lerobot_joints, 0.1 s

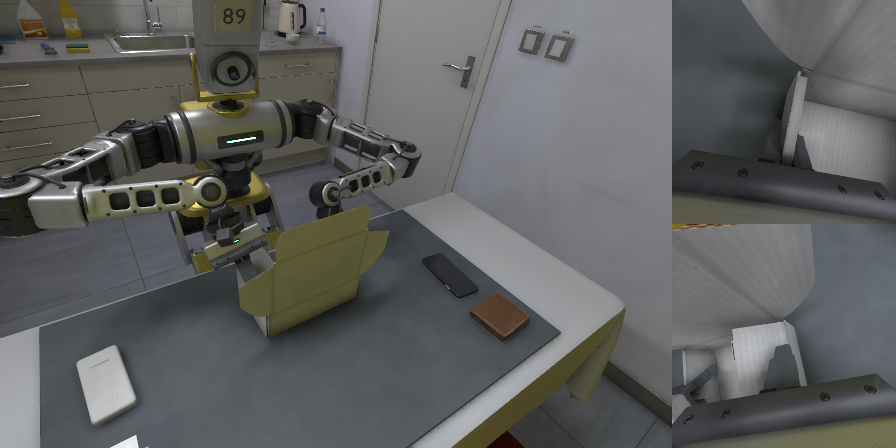R joints 97 48 -94 128 -115 73 -93, 439 -114 864, 50 17 -85, 1 -98 -19, 0. L joints 77 39 -90 123 49 -87 86, 437 112 782, 48 1 -88, 1 -100 0, 9. Torso joints 274. Base. Camera 932 -298 1412, -64 48 -59, 55 83 8
{"right_j1.pos": 96.6, "right_j2.pos": 47.7, "right_j3.pos": -94.2, "right_j4.pos": 127.7, "right_j5.pos": -115.1, "right_j6.pos": 73.2, "right_j7.pos": -92.9, "right_grip.pos": 0, "left_j1.pos": 77.1, "left_j2.pos": 39.3, "left_j3.pos": -89.6, "left_j4.pos": 123.2, "left_j5.pos": 48.6, "left_j6.pos": -86.6, "left_j7.pos": 85.8, "left_grip.pos": 8, "t1.pos": 274.3, "forward.pos": 0.0, "left.pos": 0.0, "turn_left.pos": 0.0}

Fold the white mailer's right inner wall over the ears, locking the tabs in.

{"right_j1.pos": 97.9, "right_j2.pos": 41.8, "right_j3.pos": -94.9, "right_j4.pos": 125.7, "right_j5.pos": -114.9, "right_j6.pos": 78.0, "right_j7.pos": -91.1, "right_grip.pos": 14, "left_j1.pos": 76.9, "left_j2.pos": 39.2, "left_j3.pos": -90.0, "left_j4.pos": 123.4, "left_j5.pos": 47.1, "left_j6.pos": -86.5, "left_j7.pos": 86.1, "left_grip.pos": 7, "t1.pos": 274.2, "forward.pos": -0.1, "left.pos": -0.1, "turn_left.pos": 0.0}
